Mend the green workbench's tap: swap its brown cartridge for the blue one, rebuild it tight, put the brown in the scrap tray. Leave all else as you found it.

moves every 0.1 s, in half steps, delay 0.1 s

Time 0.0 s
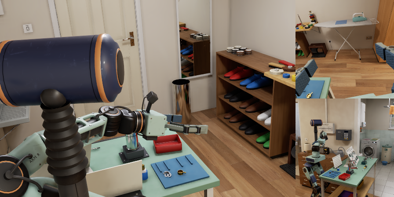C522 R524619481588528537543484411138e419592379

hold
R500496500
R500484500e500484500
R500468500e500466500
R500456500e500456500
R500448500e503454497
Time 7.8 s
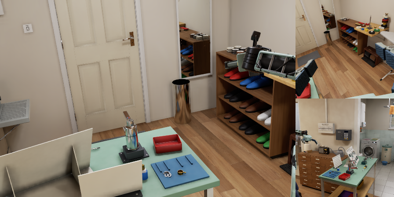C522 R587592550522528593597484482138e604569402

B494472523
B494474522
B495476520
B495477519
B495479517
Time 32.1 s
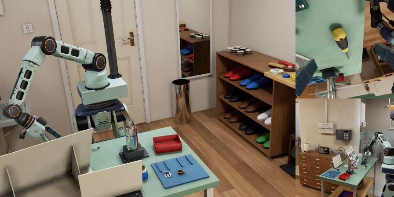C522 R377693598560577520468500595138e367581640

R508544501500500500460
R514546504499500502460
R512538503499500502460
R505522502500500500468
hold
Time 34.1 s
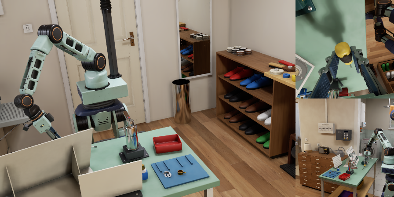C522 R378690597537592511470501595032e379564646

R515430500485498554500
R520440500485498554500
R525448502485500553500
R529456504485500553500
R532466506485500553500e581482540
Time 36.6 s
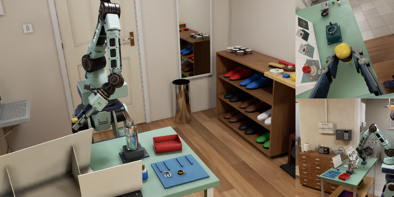C522 R401669601429567476469500595033e446549666

R494512499517502457500
R495512498514500458500
R496512500514500458500
R496512500514500458500
R495512498514500458500
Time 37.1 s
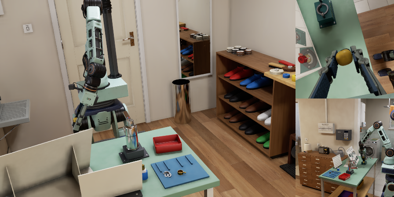C522 R400669601458590487469500595033e426542669

R495512498512502464500
R496510498509502471490
R498508499505500483500
hold
hold
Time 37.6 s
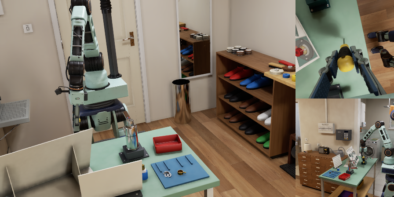C522 R399670600485599495469500595031e414541668

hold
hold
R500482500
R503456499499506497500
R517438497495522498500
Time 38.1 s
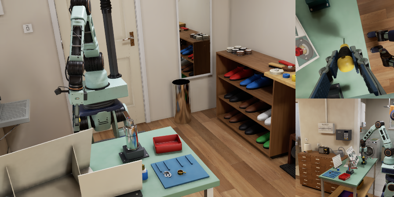C522 R399669600485599496469499595031e413541669

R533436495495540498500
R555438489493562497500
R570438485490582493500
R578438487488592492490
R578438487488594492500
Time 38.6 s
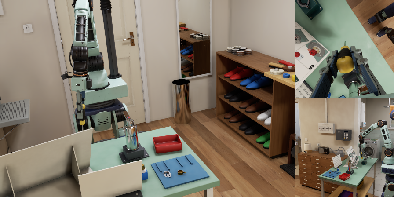C522 R410652598487599495515506599030e416537677

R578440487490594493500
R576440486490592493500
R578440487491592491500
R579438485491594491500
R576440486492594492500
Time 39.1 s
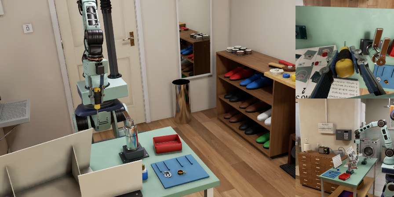C522 R432635595491599495586510550029e421537680

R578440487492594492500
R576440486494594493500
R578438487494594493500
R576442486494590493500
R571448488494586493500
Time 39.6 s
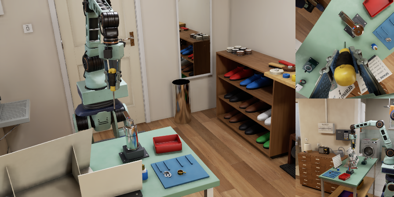C522 R454617591494600496593504464028e429539677

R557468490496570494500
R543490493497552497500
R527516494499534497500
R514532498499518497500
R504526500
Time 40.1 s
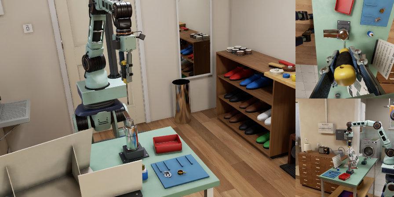C522 R468611589497600497558499419028e436542672

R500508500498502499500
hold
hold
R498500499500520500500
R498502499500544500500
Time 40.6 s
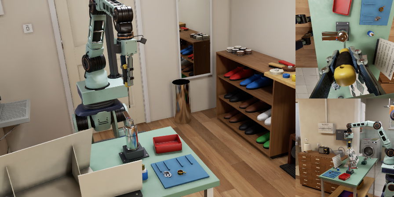C522 R468615589497600496555498417028e436542673

R498506499499564497500
R497510501497580497500
R495510502497588497500
R496508500500590496500
R496508500500590496500
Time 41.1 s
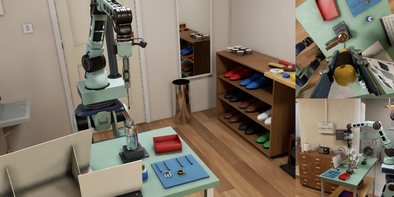C522 R468617589498600497496497400028e438543673

R496508500499590497500
R496508500499586497500
R498508499501582498500
R496506498501566498500
R498504499500546500500
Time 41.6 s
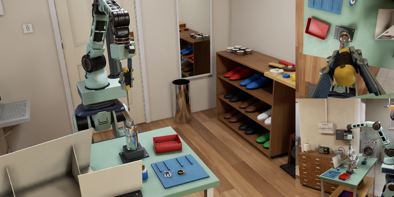C522 R466619589500600499424499435028e440543674

R497500501500526500500
hold
hold
R499514502
R498530504
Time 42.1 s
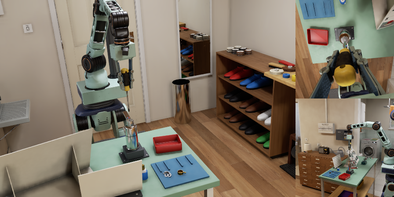C522 R466620589500600499411499454028e441544674

R498536504501498498500
R499534502
R499528502
R499522502
R499516502
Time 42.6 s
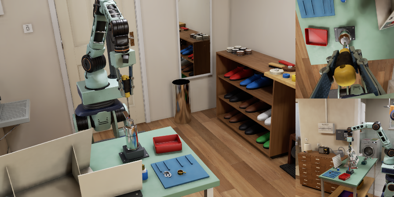C522 R466628589501600500412500453028e441544673

R500512500
R500506500
hold
hold
R501506498502474501500
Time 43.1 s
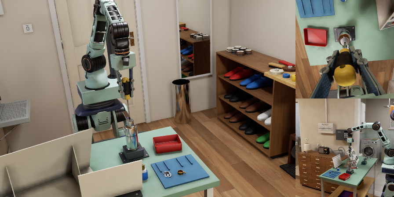C522 R466630590501600499412500453028e442544673

R503508499502444501500
R503508499502418501500
R502508501500400500500
R501508503500390500500
R501508503500388500500
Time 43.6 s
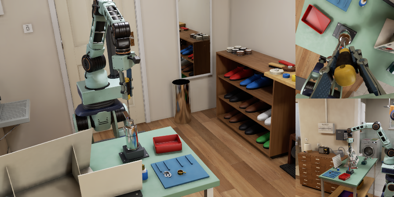C522 R466630590499600499459499409028e440544672

R499508502502388501500
R499508502503388499500
R499508502503388499500
R498508504502388501500
R498510504502388501500
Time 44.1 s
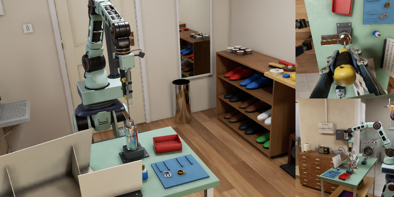C522 R466630590500600498558499419028e435543672

R497510501502388501500
R496510500503390499500
R496508500502390501500
R497508501502388501500
R498508499502388501500
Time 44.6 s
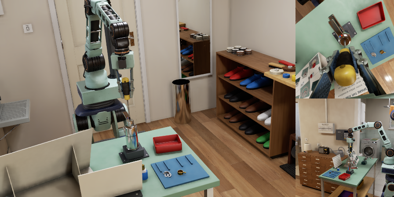C522 R465630591501600497600499509028e430542671

R496508498502388501500
R496508498502388501500
R498508499502388501500
R499508497502390501500
R499508497502390501500
